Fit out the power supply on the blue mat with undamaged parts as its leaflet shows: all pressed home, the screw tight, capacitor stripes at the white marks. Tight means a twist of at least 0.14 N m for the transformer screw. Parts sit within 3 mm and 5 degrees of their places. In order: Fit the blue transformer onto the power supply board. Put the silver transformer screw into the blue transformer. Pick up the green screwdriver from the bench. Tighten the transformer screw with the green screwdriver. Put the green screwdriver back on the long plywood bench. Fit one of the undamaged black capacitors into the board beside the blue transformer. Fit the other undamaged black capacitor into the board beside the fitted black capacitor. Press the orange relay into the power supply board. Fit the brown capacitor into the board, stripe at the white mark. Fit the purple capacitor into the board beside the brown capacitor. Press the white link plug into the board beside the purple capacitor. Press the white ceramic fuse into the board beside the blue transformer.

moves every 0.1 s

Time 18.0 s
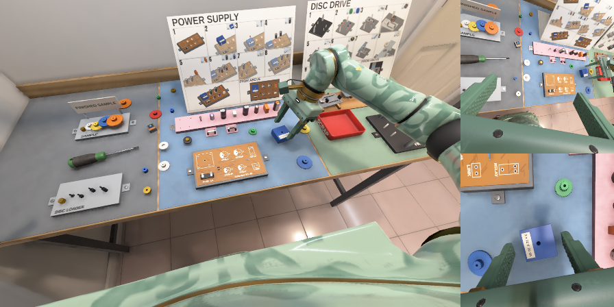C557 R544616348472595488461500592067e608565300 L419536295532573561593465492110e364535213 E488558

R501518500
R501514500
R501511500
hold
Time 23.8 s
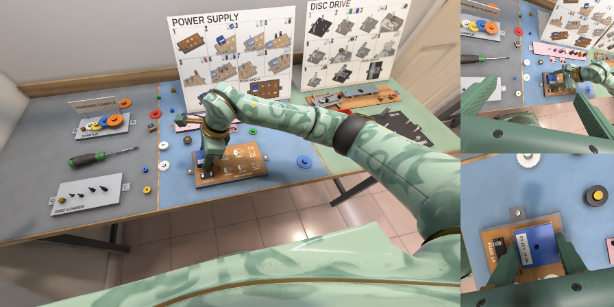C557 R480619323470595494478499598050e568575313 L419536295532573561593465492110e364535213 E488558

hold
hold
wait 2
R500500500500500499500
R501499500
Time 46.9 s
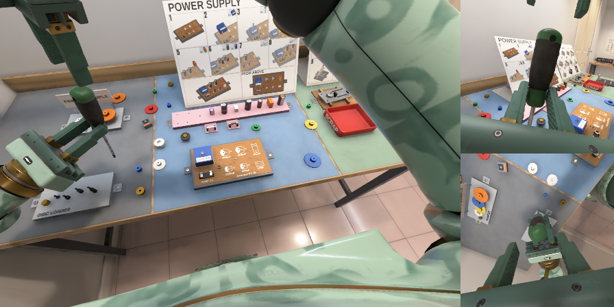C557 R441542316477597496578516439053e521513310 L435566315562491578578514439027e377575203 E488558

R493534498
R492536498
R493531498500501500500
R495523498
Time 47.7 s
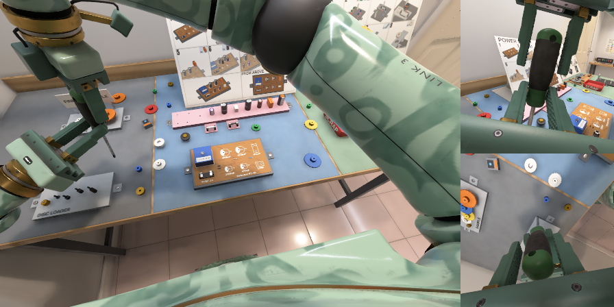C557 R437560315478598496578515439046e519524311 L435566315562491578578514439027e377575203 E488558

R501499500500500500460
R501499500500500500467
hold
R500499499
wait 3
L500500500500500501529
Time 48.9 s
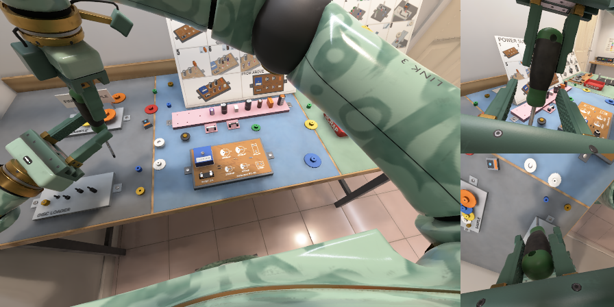C557 R437560315478598496578514439033e519524311 L435566315562491578578515439056e377574203 E488558

R509502512
R516504520500498500500
R523506526501495499500e517505510
R528504522501491497500
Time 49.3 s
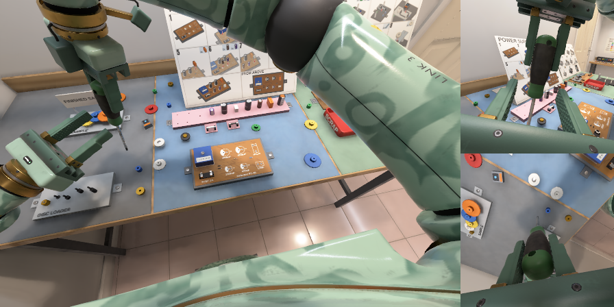C557 R443562323479598495580514442033e525526315 L435567315562491578578515439056e377575203 E488558

R532500511502487496500
R532498502502485495500
R531496496502484495500
R530495493502484495500
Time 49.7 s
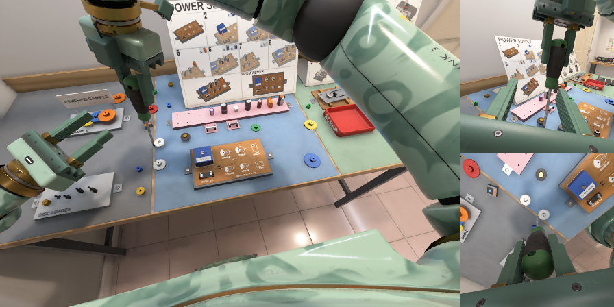C557 R457562325487599494591509461033e534523319 L435567315562491578578515439056e378575203 E488558

R529495493503485495500
R529495492503485495500
R529495492503484495500
R530496492503485496500
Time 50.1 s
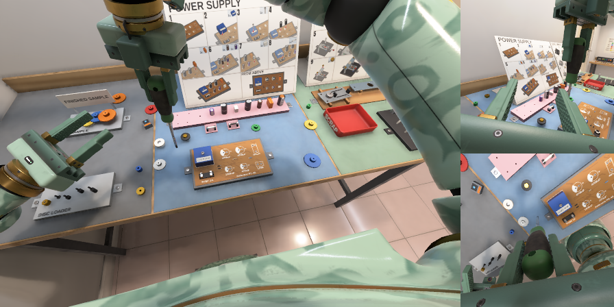C557 R469561323496600497599504483033e543519320 L435567315562491578578515439056e377575203 E488558

R530497492504486497500
R527500493503488497500
R521504495502491497500
R513505497502483498500
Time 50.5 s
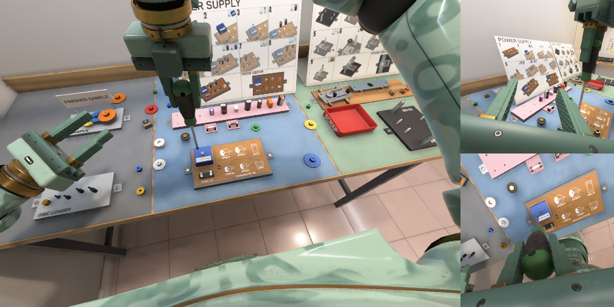C557 R481561320500600501600500501033e553517322 L434567315562491578578515439056e377575203 E488558

R505502498501464500500
R500499499500451500500
R500499499500447500500e499493498
R500499499500447501500
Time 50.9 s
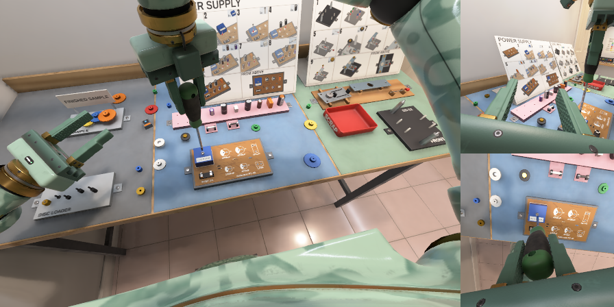C557 R482562320501600501578498562033e554514321 L435567315562491578578515439056e378575203 E488558

R500500500500447501500
R500500500500447500500
R499499499500447500500
R500499499500446501500 L500499499
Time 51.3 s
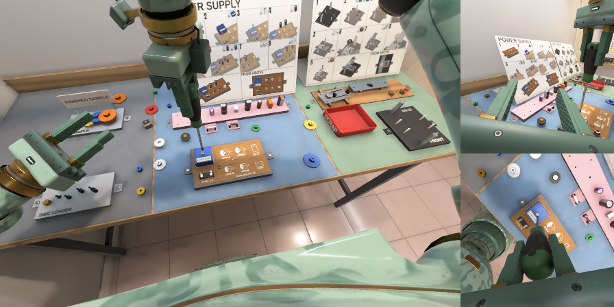C557 R482563320501600501509499600033e554511320 L434568315562491578578515439056e378575204 E488558

R501499500500446501500
R500499500500446500500
R500499499501447500500
R500499499501447501500
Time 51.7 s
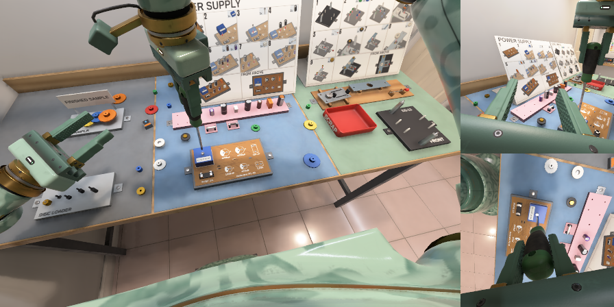C557 R482562320501600501434500575033e554507319 L434567315562491578578515439056e378575203 E488558

R501499499500446500500
R500499500500446500500
R499499500500447500500
R500499500500459500500
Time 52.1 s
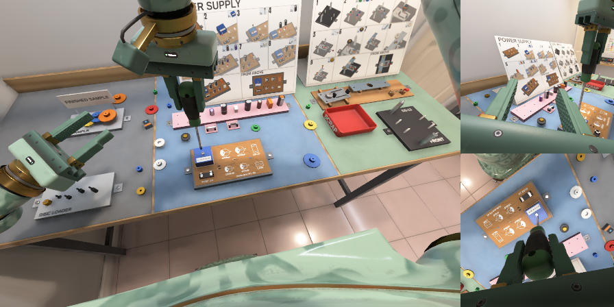C557 R482562320501600501400501503033e554505318 L434567315562491578578515439056e378575203 E488558

R501499499500480500500
hold
hold
R500499500500500500500
hold
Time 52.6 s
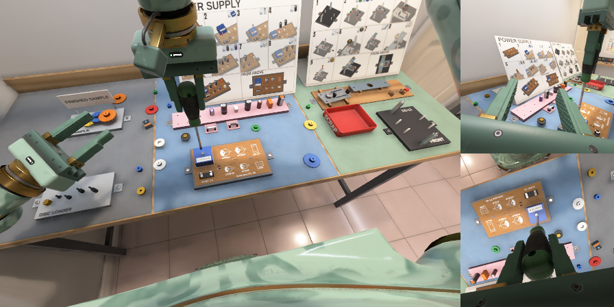C557 R482562320501600501401501485033e554504318 L434567315562491578578515439056e378575203 E488558

hold
R501504499e501507503
R502509499499500500500e502510504
R502511499
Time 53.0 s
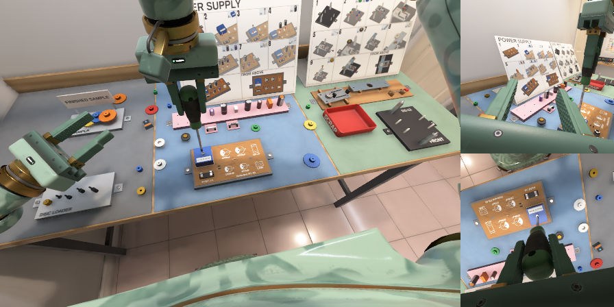C557 R483565320501600500401501485033e555506319 L434567315562491578578515439056e378575203 E488558

R501510500500504499500
R500505500500522500500
R500502499500541500500
R500502500500550500500
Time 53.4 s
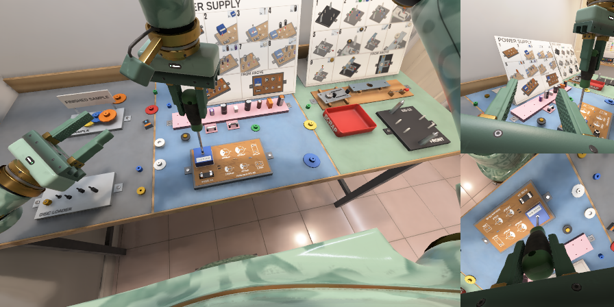C557 R482567320501600500404501526033e555508320 L434567315562491578578515439056e378575204 E488558

R500502500500552500500
R500502500500552500500
R501502500500552500500
R501502500500552500500
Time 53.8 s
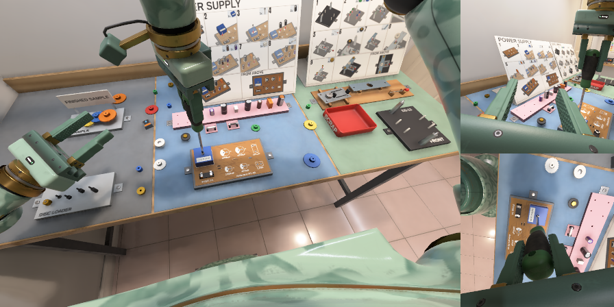C557 R482567320500600501450499587033e555511320 L434567315562491578578515439056e378575204 E488558

R501502500500552500500e502513504
R500502500500552500500
R501502501500553500500
R501502501500553500500
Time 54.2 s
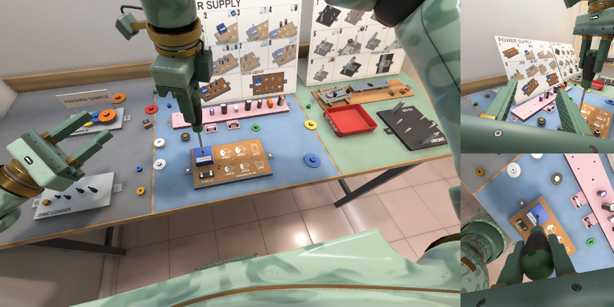C557 R482566320499600501526499597033e555514321 L435567315562491578578515439056e377575203 E488558

R501502500500552500500
R501502500500552500500
R501502501500552500500
R501502501500552499500
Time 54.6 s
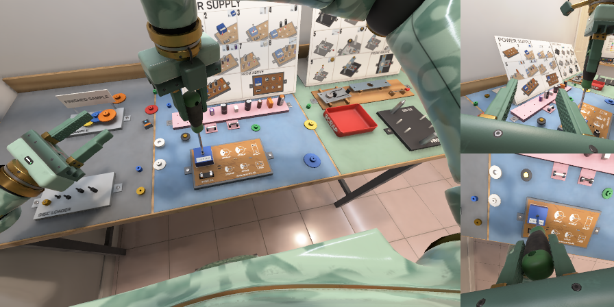C557 R482566320500600502586499550033e555517322 L435567315562491578578515439056e377575203 E488558

R501502501501553499500
R501502500501553499500e496513502
R501502501501552499500
R501503501500552499500
